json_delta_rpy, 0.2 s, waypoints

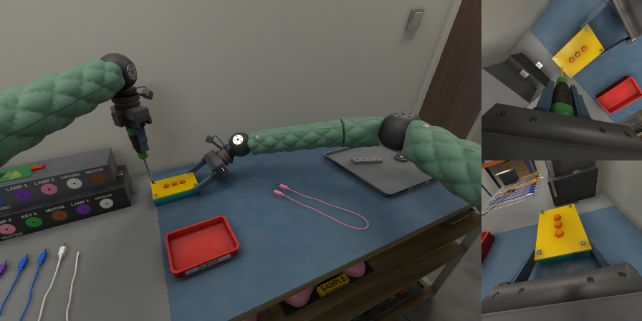R 912 24 32, 13 87 -47, 99 -15 0, 100. L 939 159 197, -1 0 -100, -90 -43 1, 29. Base. Camera 267 210 487, 74 -44 -51, -53 -85 -4

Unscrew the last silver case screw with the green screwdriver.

{"right": {"position": {"x": -0.1, "y": 0.0, "z": -0.6}, "rotation": {"roll": -0.1, "pitch": 0.0, "yaw": 0.0}, "grip": 0.80}, "left": {"position": {"x": 13.4, "y": -1.8, "z": 0.4}, "rotation": {"roll": 0.2, "pitch": -0.4, "yaw": -27.0}, "grip": 0.09}}
